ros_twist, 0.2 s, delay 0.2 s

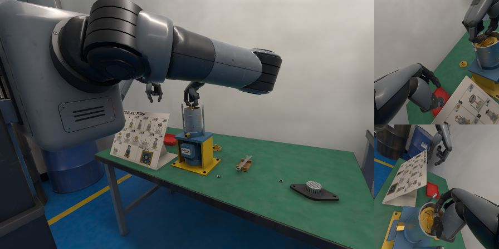R 575 14 306, 0 -2 -100, 43 90 -2, 1, tips 17 34 107, 25 58 109, 6 44 66, -13 41 59. L 553 254 340, 1 1 -100, -97 26 0, 12, tips 17 -27 124, 25 -66 125, 6 -44 75, -13 -40 66. Base. Camera -95 -498 456, 74 61 -27, 62 -78 -8

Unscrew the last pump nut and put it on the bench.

right_twist: {linear: {x: -0.003, y: 0.004, z: 0.003}, angular: {x: 0.01, y: 0.01, z: 0.68}}
right_gripper: {position: 0.000}
right_thumb: {thumb_x: -0.005, thumb_y: -0.029, thumb_z: 0.010}
right_index: {index_x: 0.000, index_y: 0.026, index_z: 0.011}
right_middle: {middle_x: 0.000, middle_y: 0.000, middle_z: 0.000}
right_ring: {ring_x: 0.000, ring_y: 0.000, ring_z: 0.000}
left_twist: {linear: {x: 0.000, y: 0.000, z: 0.000}, angular: {x: 0.00, y: 0.00, z: 0.00}}
left_gripper: {position: 0.011}
left_thumb: {thumb_x: 0.000, thumb_y: 0.000, thumb_z: 0.000}
left_index: {index_x: 0.000, index_y: 0.000, index_z: 0.000}
left_middle: {middle_x: 0.000, middle_y: 0.000, middle_z: 0.000}
left_ring: {ring_x: 0.000, ring_y: 0.000, ring_z: 0.000}
cmd_vel: {linear: {x: 0.000, y: 0.000}, angular: {z: 0.00}}
